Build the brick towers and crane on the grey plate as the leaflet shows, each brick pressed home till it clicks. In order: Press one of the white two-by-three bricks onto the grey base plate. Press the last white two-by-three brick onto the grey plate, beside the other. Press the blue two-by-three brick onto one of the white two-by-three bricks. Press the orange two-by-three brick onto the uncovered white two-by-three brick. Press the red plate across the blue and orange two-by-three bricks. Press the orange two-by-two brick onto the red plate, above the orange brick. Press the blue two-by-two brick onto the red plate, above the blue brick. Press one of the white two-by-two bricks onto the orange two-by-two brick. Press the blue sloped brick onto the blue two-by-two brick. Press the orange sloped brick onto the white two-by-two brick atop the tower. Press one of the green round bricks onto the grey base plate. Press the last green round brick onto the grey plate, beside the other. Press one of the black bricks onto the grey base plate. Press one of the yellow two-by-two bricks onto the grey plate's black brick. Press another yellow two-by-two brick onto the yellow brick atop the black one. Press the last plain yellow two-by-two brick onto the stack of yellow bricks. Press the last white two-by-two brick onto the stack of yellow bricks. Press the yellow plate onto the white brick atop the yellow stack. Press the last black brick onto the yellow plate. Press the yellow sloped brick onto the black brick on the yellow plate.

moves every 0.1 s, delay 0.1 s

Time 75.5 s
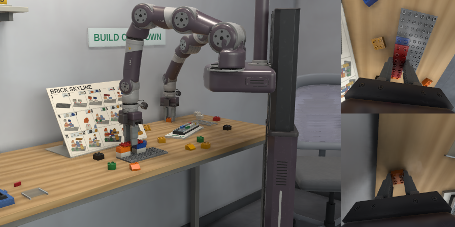C511 R502616808500600500591500459030e526510765 L461605646500600500569500428030e478481639

hold
L500500500
L502500500
L503499499
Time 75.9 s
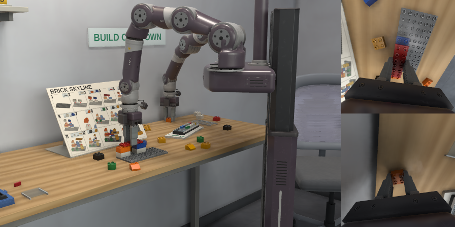C511 R502616808500600500591500459030e526510765 L460606647500600500569500427030e478481639

L502499497
L499499497
L499500499
L500500501
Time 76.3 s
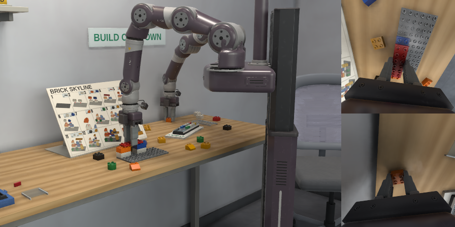C511 R502616808500600500591500459030e526510765 L461606646500600500569500427030e478481639

L501502501
L501504499
L501506499501500500500
L501508499
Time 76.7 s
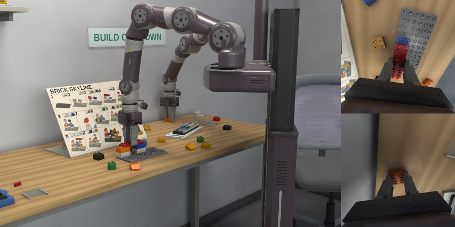C511 R502616808500600500591500459030e526510765 L460606646500600500569500427030e478481639

L501510499
L501511499
L501505499
L501501498
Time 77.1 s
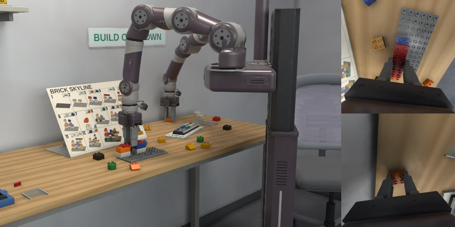C511 R502616808500600500591500459030e526510765 L460606646500600500569500427030e478482639

hold
L501500499
hold
hold
hold
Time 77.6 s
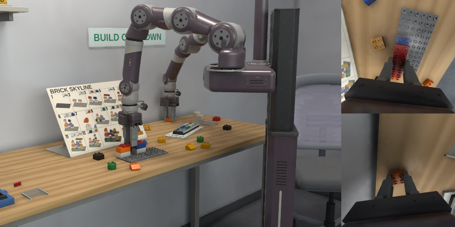C511 R502616808500600500591500459030e526510765 L460606646500600500569500427030e478482639

L501500499500500500516
hold
hold
hold
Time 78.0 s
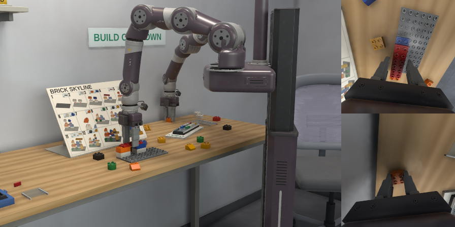C511 R502616808500600500591500459030e526510765 L461607646500600500569500427046e478482639

R501498498 L501498499
R501491498 L501491499
R500481497 L499482498
R498471489500501500500 L493476489500496501500
R495467478500502500500 L485474480499492501500
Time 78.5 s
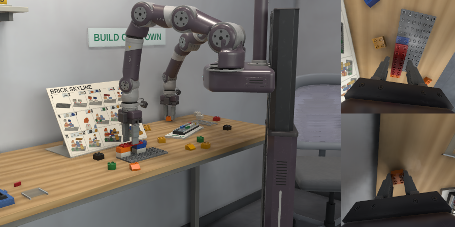C511 R502612808500600500591500459030e526505765 L460603646500600500569500427046e479478638

R491472464500502500500 L479476472498488502500
R489479454500503500500 L475478467497484502500
R487484449499503500500 L474480467497482502500
R487487448499503500500 L474480468496482502500
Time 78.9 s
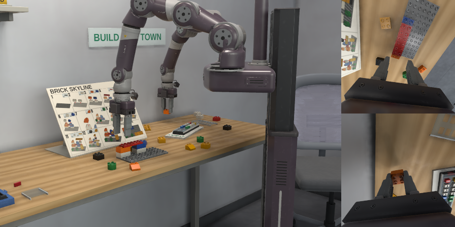C511 R498601794500600501590501456030e522488759 L452593635498600498580500441046e478470629

R487489448499503500500 L476481469496482502500
R487489448499503500500 L477481470496482502500
R487488447499504500500 L477481470496482502500
R487488447499504500500 L476481469496483502500
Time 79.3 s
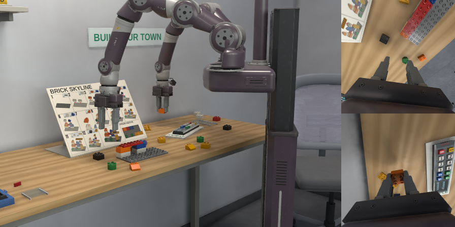C511 R491596772500600501588501452030e515478747 L441584622497600492593500464046e477466621

R487489447499503500500 L477482469496483501500
R488491447499503500500 L478482471496484501500
R487491448499504500500 L481484474496486500500
R487492448499504500500 L483486478497489500500
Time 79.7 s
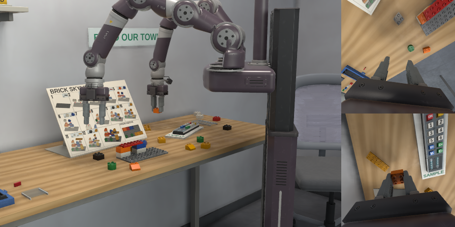C511 R485592750500600501585501447030e510471733 L430576609498599486599500490046e476466614

R487494447499503500500 L487489483498493501500
R487495447499503500500 L492492488498495501500
R487496447499504500500 L496495494
R487497447499504500500
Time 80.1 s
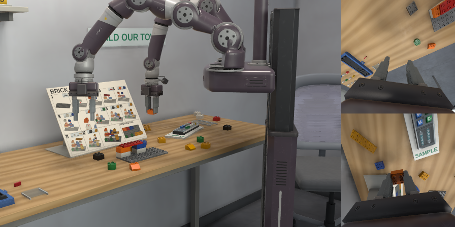C511 R480589730500600501582501443030e505467718 L425572602500599483600500502046e475467610

R487499447498504500500 L501499500500500500500
R487500447498504500500
R486501447499503501500
R487503447499503501500
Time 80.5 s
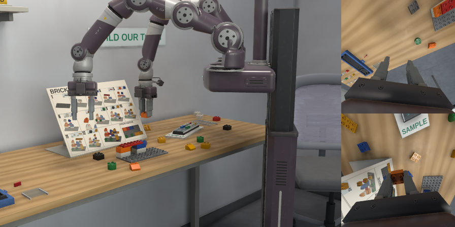C511 R473588705500600501578500438030e502468702 L424571601500598482600500503046e475467610

R487503447499504500500
R487504447499504500500
R487504447499503500500
R487504447499503501500
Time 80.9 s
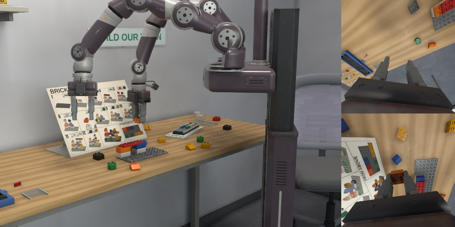C511 R466590682500600501575500434030e500472687 L424571601500598482600500503046e475467610

R488504448499503501500
R488505448499503500500
R488505449499503500500
R488505452
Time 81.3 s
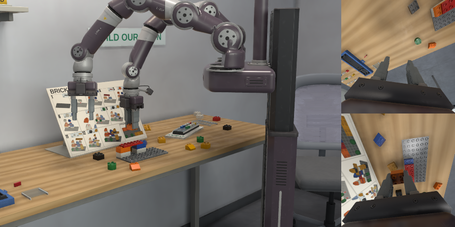C511 R461592663500600501572501431030e499479673 L424572601500598482600500503046e475467610

R491508461499502501500
R494513471
R497515484499501500500
R499513494
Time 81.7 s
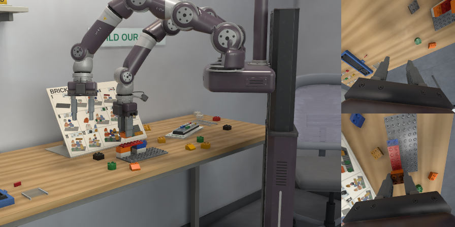C511 R455596643500600501570501428030e499489664 L424572601500598483600500503046e475467610

R500508499
R500502500499500501500
hold
hold
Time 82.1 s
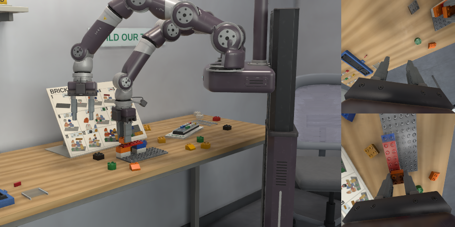C511 R454600641500600500569500428030e499493663 L424572601500598482600500503046e475467610

hold
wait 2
L502498502
R502499501
hold
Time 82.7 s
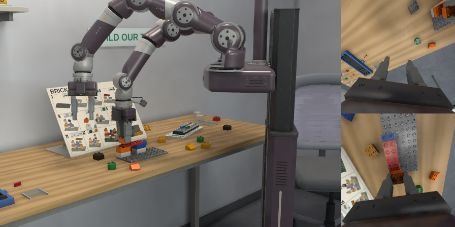C511 R454600641500600500569500428030e499493663 L424571601500598483600500503046e475467610

hold
hold
R501500506500501499500
R501501511500502499500
R501501509 L501499501
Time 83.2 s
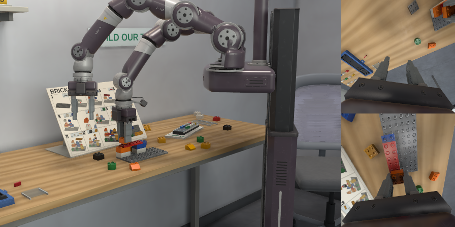C511 R455600642500600500569500427030e498493663 L424571601500598483600500503046e475467610

R501501504
R501501501
R500502500
R500502499
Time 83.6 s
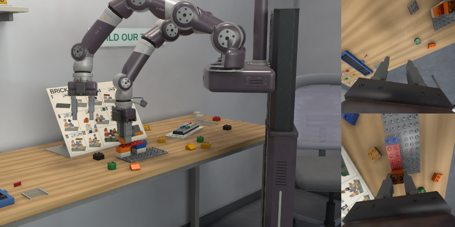C511 R455601644501600500568499427030e498493664 L424571601500598482600500503046e475467610

R500503500
R500503501
R501503501
R501505501
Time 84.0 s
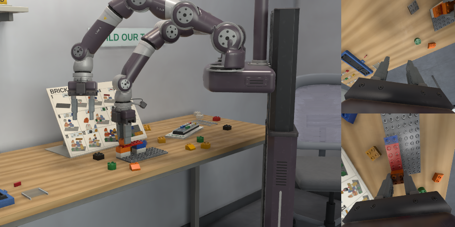C511 R454602644501600500568499427030e498495664 L424571601500598483600500503046e475467610

R501507501
R501507501
R502507501
R502504501
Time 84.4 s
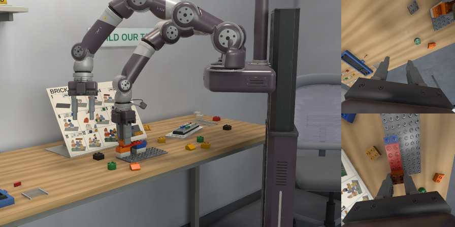C511 R454603644501600500568499427030e497496664 L424571601500598482600500503046e475468610

R502501501500500499500
R502500501
hold
hold
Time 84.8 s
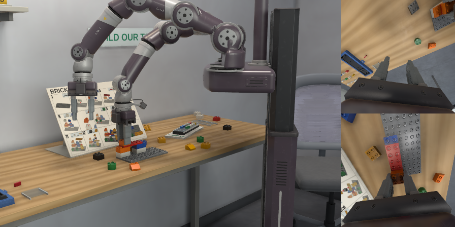C511 R454603644501600500568500426030e498495664 L424572601500598483600500503046e475468610

R502500501500500500516
hold
hold
hold
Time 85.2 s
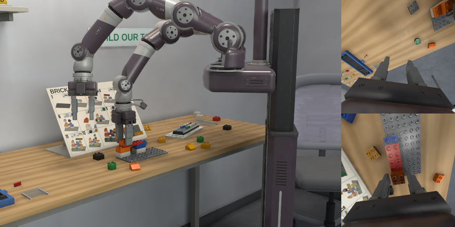C511 R454603644501600500568500426046e498496664 L424571601500598483600500503046e475467610

R501498501
R501490501
R503481503
R511481514500498500500
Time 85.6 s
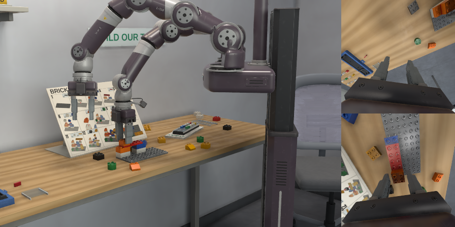C511 R454601644501600500568499426046e498494664 L424571601500598483600500503046e475467610

R520487528500496500500 L502499502
R526493539500493500500 L509501506
R530497545501491500500 L517503511
R532499547501490500500 L526505518
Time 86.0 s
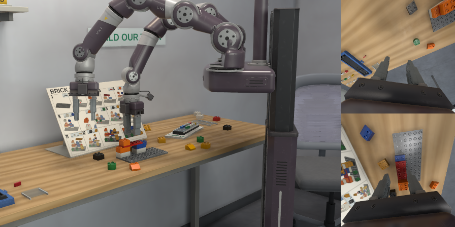C511 R463596657500600500573499432046e499482670 L426572603500598482600500503046e476467611

R532500547501490500500 L534508523
R531500548500490500500 L540510527
R529500549500489499500 L543511529
R525500551501488499500 L544511530
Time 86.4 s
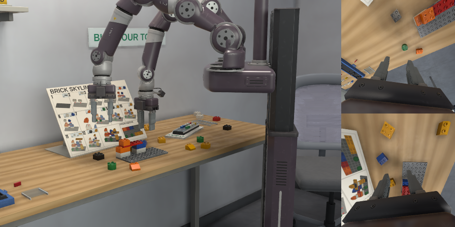C511 R477596677500600499583500444046e501474680 L441576613500598482600501503046e479462617

R520500553501488500500 L545511531
R514501554501489500500 L545511530
R510501555501489500500 L544511529
R504500556501488500500 L543511529
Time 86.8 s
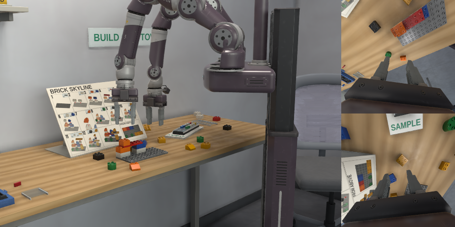C511 R485596699501600500591499459046e502471696 L460581626500598482600501503046e484459627

R499500556501488500500 L541511527
R494500556501489500500 L536510523
R489500555501489501500 L529508519
R486500554501489501500 L521505514
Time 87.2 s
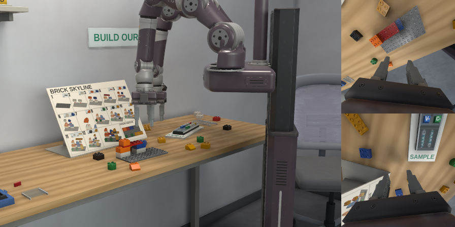C511 R484597723500600500597499476046e502472715 L477586637500598482600500503046e490461639

R483499553501489500500e502506519 L515504509e502502511
R483499552501490500500 L509502503
R483500550500491501500 L503501500501500500500
R485500542501492501500
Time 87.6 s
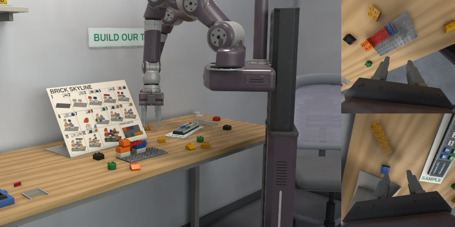C511 R477597746500600499600500491046e504476729 L482587641500598482600500503046e493462644

R488499534501494500500
R491499526501496500500
R494499518501497501500
R498499508
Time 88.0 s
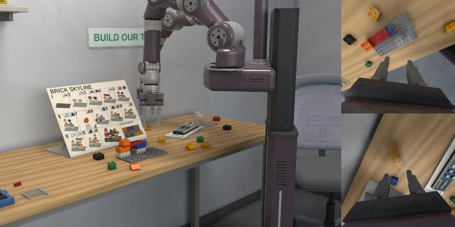C511 R473597759500600499600500499046e505482737 L482587641500598483600500503046e493462644

R500499502
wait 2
L501499499
hold
R500499498 L501499498
R500498497 L501500497
